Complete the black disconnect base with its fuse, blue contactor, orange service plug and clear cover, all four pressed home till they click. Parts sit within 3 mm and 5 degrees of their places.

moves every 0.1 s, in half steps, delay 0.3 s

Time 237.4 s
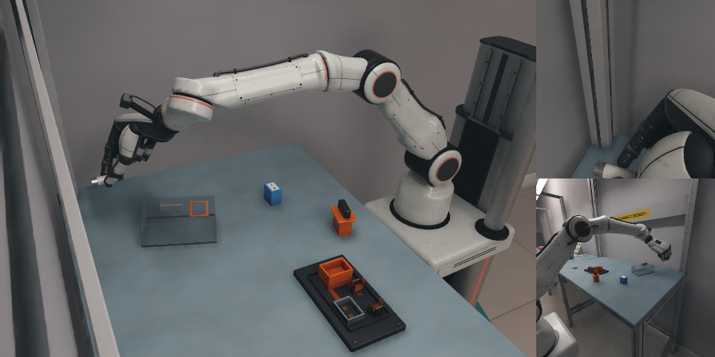C533 R421648479454585474450500587003t522550677i522585678m509564589r486561580l469559572e567595510

R593496459498470496500t502517494i503483494
R591494459499470498500
R594496456499470498500
R592494457498470496500
R592494457500468496500
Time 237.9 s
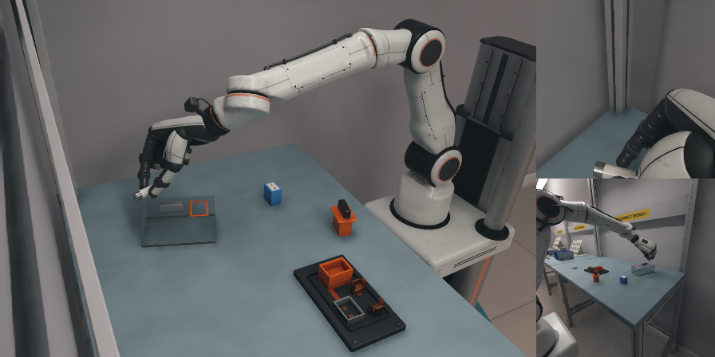C533 R447647466463584462429500570002t522551676i523585678m509564589r486561580l469559572e589581517

R591494458499470498500
R594496456499470498500
R592496457500470496500
R591494458500468496500
R590494456498468496500
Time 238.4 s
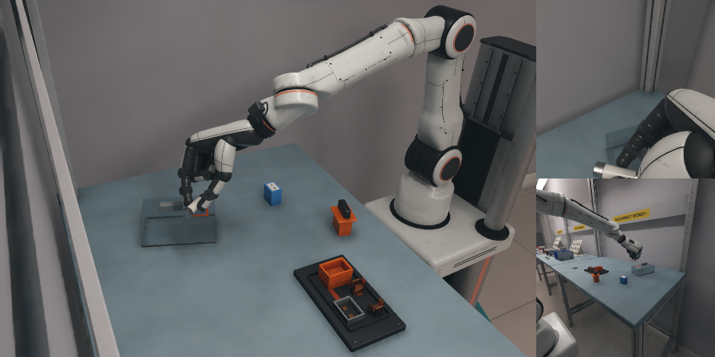C533 R473646453475584453412500547002t522551676i523584678m509564589r486561580l469559572e607575525

R592494455498468496500
R591494453499468498500
R591494453499468498500
R592494455498468496500
R592494455498470496500
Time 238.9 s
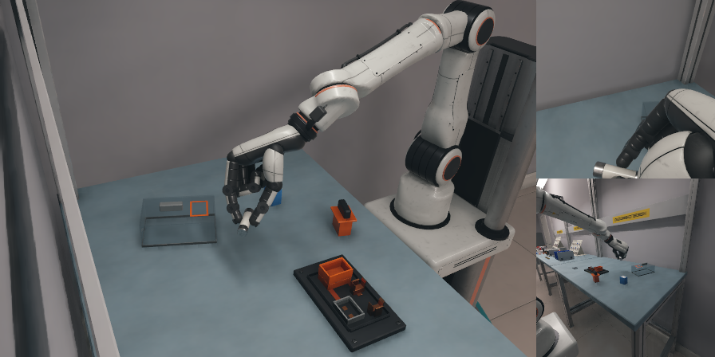C533 R499645440490585448402501521002t522551676i523584678m509564589r486561580l469559572e620574533

R591494453500470496500
R592496450500468496500
R590498451498468496500
R591506453499468498500
R587518455499470498500
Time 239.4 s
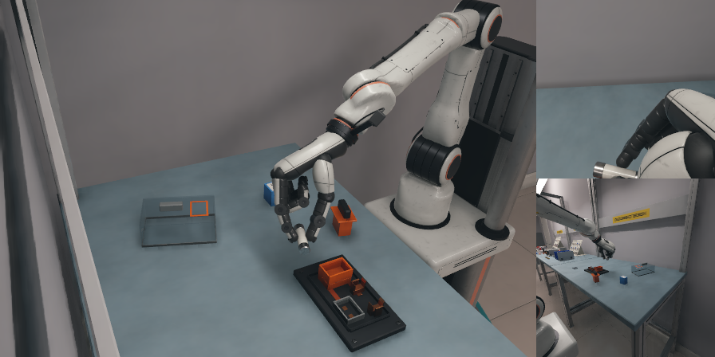C533 R525645427505585447400502493002t522551676i523584678m509564589r486561580l469559572e627574539

R572532461498474496500
R551548473498482496500t503517495l500501500
R526548484498490496500
R508538494
R500524500499498498500
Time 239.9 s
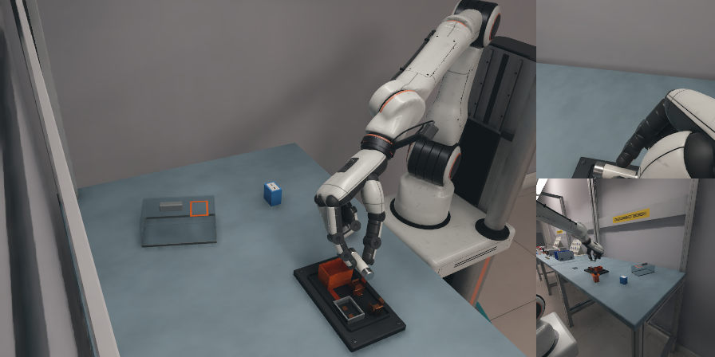C533 R549649415520585451406503467002t522551676i523584678m509564589r486561580l469559572e627575542

hold
hold
hold
R500498500
hold
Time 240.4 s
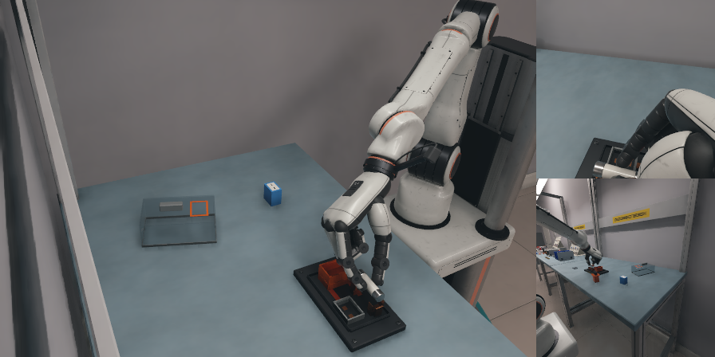C533 R553658413523585452407504462002t523551676i523584678m509564589r486561580l469560572e625574540

hold
R500502504499496503500
R501506506497494503500
R501512506
R499516503
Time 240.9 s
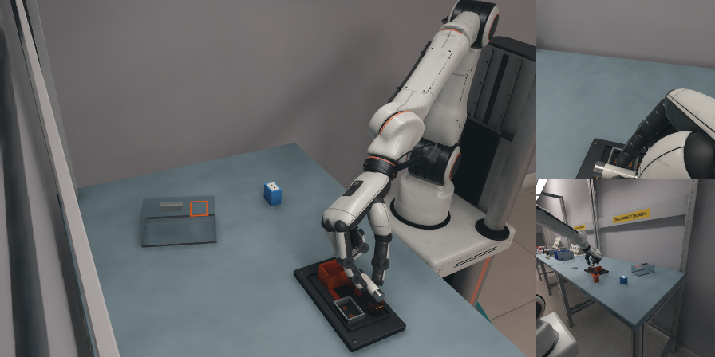C533 R553658413523585452408504462002t523551676i523584678m509564589r486561580l469560572e625574540

R501520502
R501518502
R501516502
R500518500
R500524500
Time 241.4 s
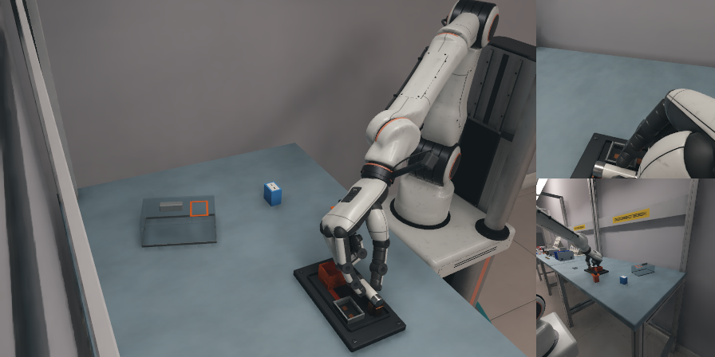C533 R553662413523584451408502460002t523551676i523584678m509564589r486561580l469560572e625574540

R502526499
R502524499t500517495i502483495
R502526499
hold
hold
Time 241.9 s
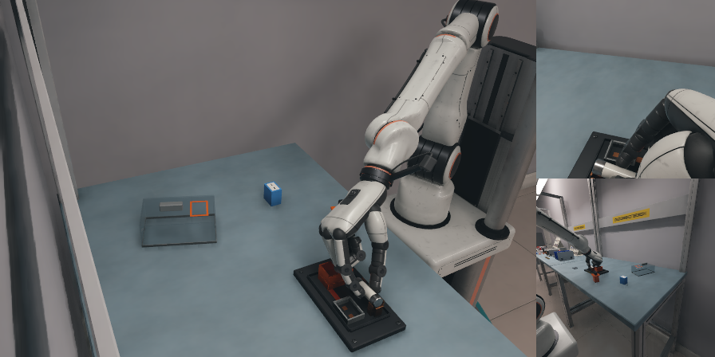C533 R553663414523584450408501460002t524550677i523583678m509564589r486561580l469560572e625574539

R504518498
R504512498
R502508499
R502508499
R502508499
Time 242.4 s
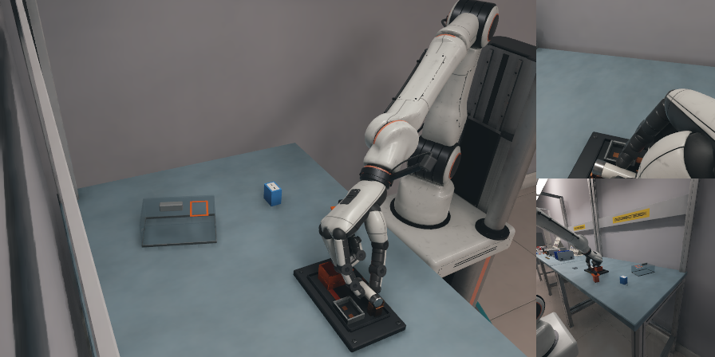C533 R553663414523584450408501460002t523550677i523583678m509564589r486561580l469560572e625574539

hold
hold
R502494499t501521493i503481493
R502480499t502524491i504477491
R502472499t502524491
R501472502t504524491i504477491
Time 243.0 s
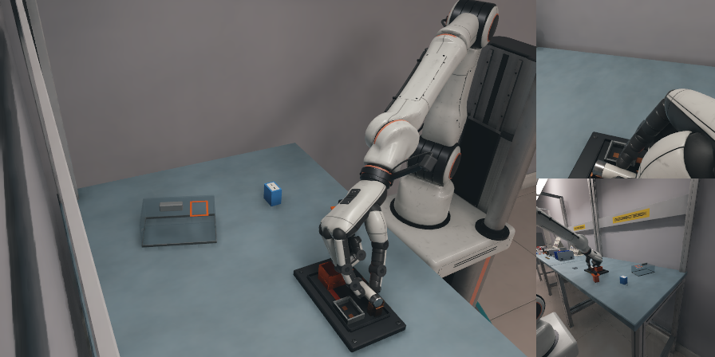C533 R553663413523584451408502460002t523550677i523583678m509564588r486561580l469560572e625574539

R501486502t501515494i502486494
Rt501516494i502485494
Rt499496503i499504503m499498517r500496514l501496512
Rt499497503
Rt500499502i500501502
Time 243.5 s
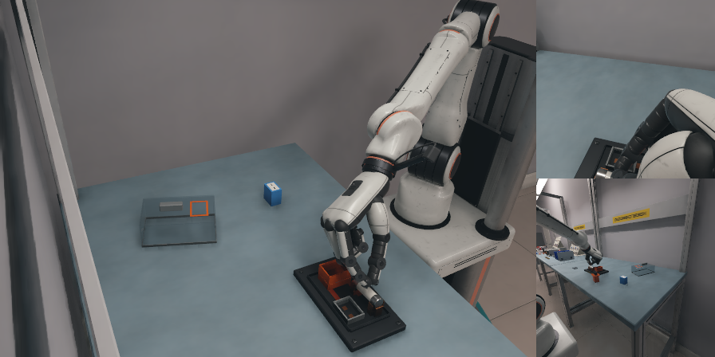C533 R553658413523584451408502460000t522559674i524575675m509564588r486561580l469560572e626574541

Rt500503501i500497501
R499498503t500503500i500495500l501500501
Rt501509497i502490496m500500499r500500499l501500499
R499500503t502516495i503484494m501500495r500500496l501500496
Rt503527490i505474489
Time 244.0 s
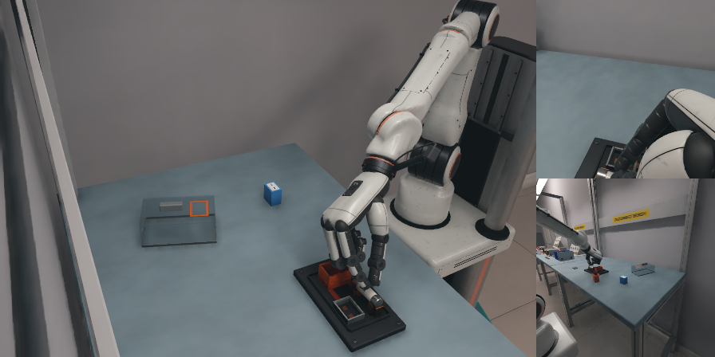C533 R553658413523584451408502460000t521557677i523578679m508562605r486557594l469556584e626574541

Rm500500495r500500496l501501496
Rt503525490m500500496r500500496l501501496
R502498499506498504500t503522492i504478491m500500496r500501496
R502496495517498508500t503521492m500500496r500501496l500501497
R505494491525498511500m500500496r500501496l500501497
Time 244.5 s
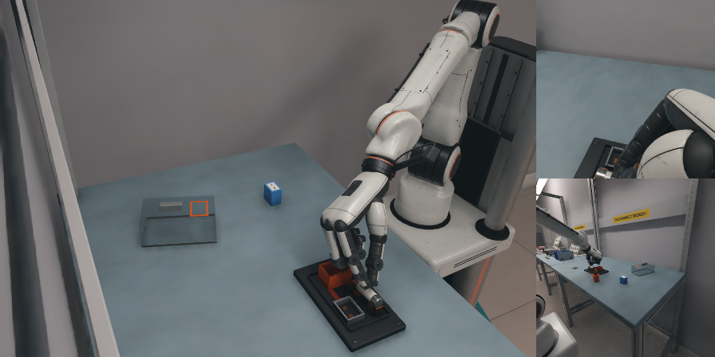C533 R553658413523584451408502460000t521560677i523575678m509562600r486557589l470556580e626574541

R505494491528498514500t503520492i504479492m500500496l500501497
R503494492529498516500m500501497r499501497l500501498
R502494490528498514500t503521492i504478491m500501498r499502498
R504496489529498516500t502521492
R507498490529498516500r500502499
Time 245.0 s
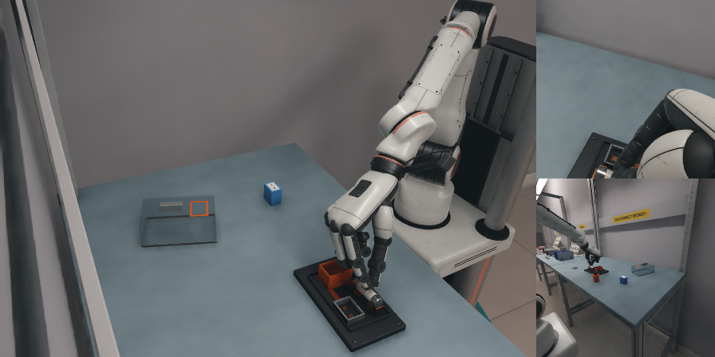C533 R554658413517593467409502459000t521560677i524575679m509562593r486558583l470558575e623574538

R507496490528498514500t501522491i501478490
R503496492523498512500m500500499
R502498495517498508500t503524491i504476490l500500499
Rt504525490i505475489m500501499r500501499
Rm500501499
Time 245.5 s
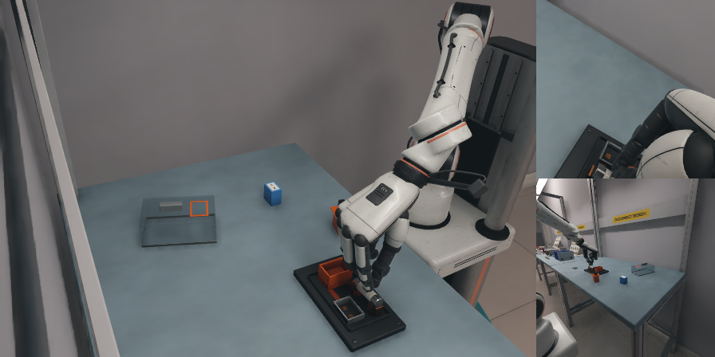C533 R554657411504600493409500458000t521560676i524575678m509563591r486560581l469559574e618574529

Rt503525490r499501499
Rm500500499l500501499
R503502501
R505506496r500500499
R506510495
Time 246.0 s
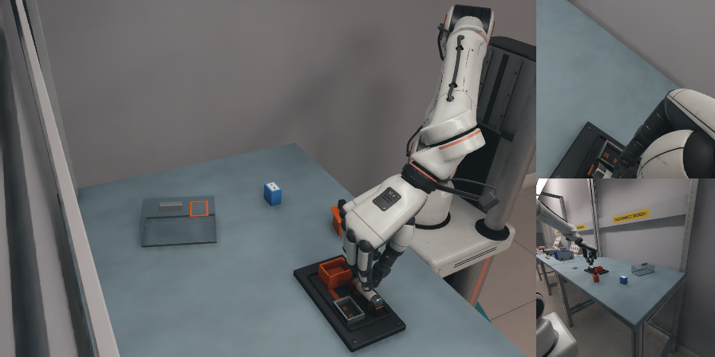C533 R554657411500600500410500457000t521560676i523575678m509564590r486561580l469559573e617574525

R504510498
R501512502
R499512503
R499516503
R499518503502500499500
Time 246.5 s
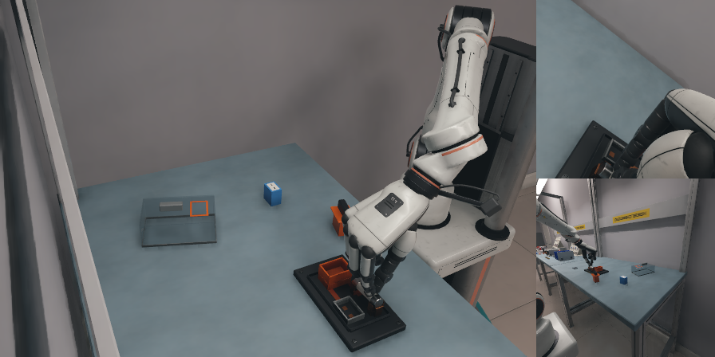C533 R555660410500600500410500457000t521560676i523575678m509564589r486561579l468560572e617574524

R499516503
hold
R498512505
R498506505
R498498505
R500492504
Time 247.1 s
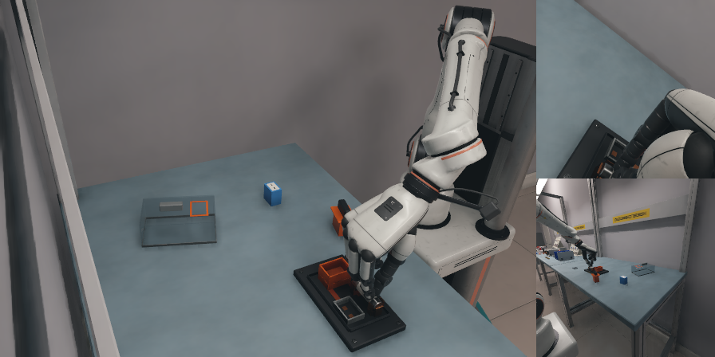C533 R555661409500600500410500457000t521560676i523575678m509564589r486561579l468560572e616574523

R500490504
R499492503t503519493i504481493m500500499
Rt503520492i504480492
Rt503522491i504477490
Rt503525490i503474489
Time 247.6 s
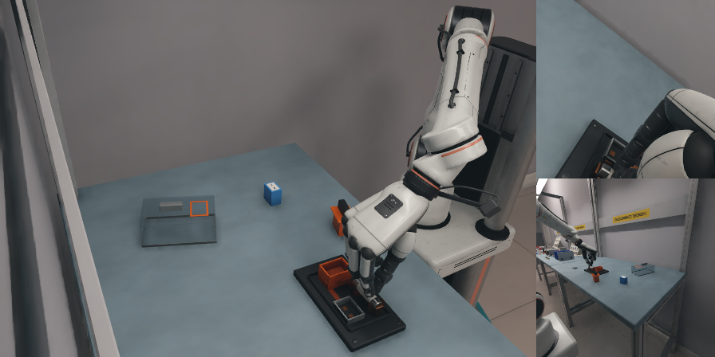C533 R555660410501600501410501457000t521560676i523575678m509564589r486561579l468560572e617574524

R499488503t501521492i500477490m500500501r500500501l501499501
R500466504t500502497i498495496m500498507r500498505l502498505
R492448517t501481500i498520501m500497511r501495508l501497509
R480446539t501471501i498526501m500499514r500497511l501498507
R469456564t500472502i498524501r500499508l500499503
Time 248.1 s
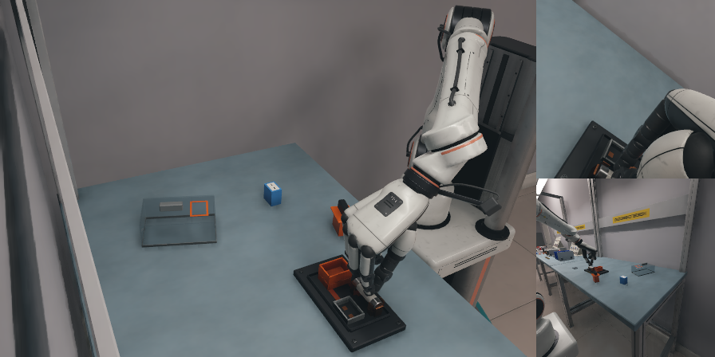C533 R555658410501600501410501457000t520560676i523575678m509564589r486561580l469559573e617574524

R458470582t500485500i499513499m500500503l500500502
R454484588500498500500m500500502r500500503l500500502
R454492593l501500502
R453496595r500500501l501500502
R452498594
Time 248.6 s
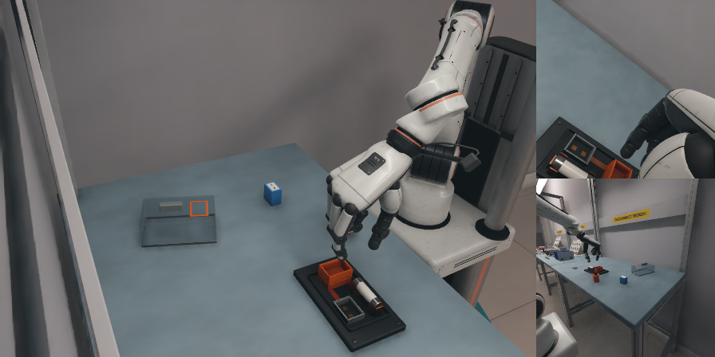C533 R547647425501600500410501456031t522530677i522603678m509562604r486557592l469556581e621574534

R452498594l500499502
R454500593
R454500593
R452498594
R452500594
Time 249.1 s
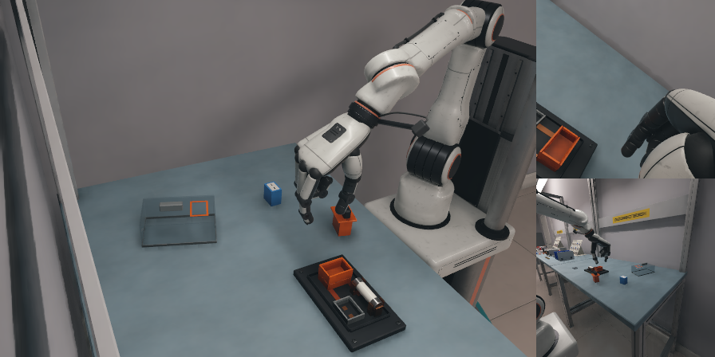C533 R534646450501600499410501455033t522529676i522604678m509562606r486557594l469556584e631575545

R453500591
R453502591503500501500
R453508591
R456520588
R460534581503500501500
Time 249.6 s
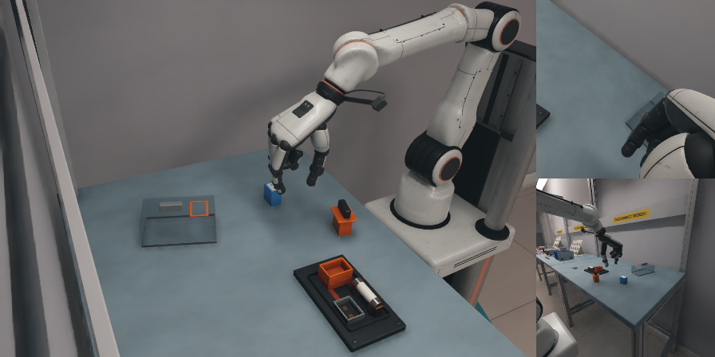C533 R521646476501600499410501455033t522529676i522604678m509562606r486557594l469555585e640577543

R469548562
R481558535
R493558514
R499544503
R502528499
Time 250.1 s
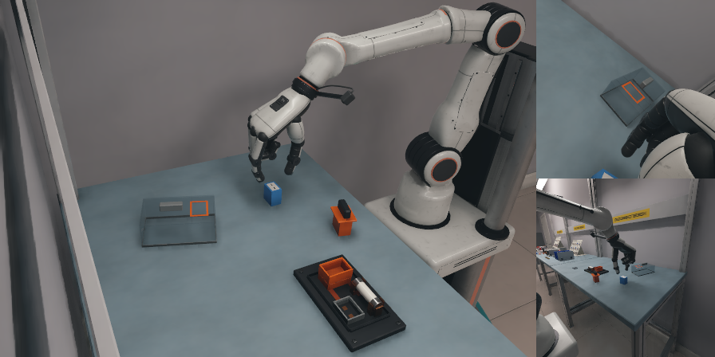C533 R511655496501600499411501455033t522529676i522604678m509562606r486557594l469555585e639576536

R502512499501500502500
hold
hold
hold
hold
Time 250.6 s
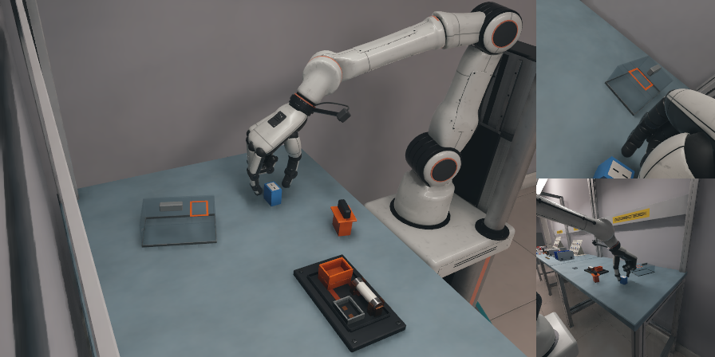C533 R511664497500600500411501455033t522529676i522604678m509562606r486557594l469555585e636575536

hold
R500500500
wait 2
R502506499t500502500i500498500
R502510499t500505500i500496500
Ri500496500
R500502500498500501500t500504500i500496500
Rt500503500i500496500
Rt499503500i499496500
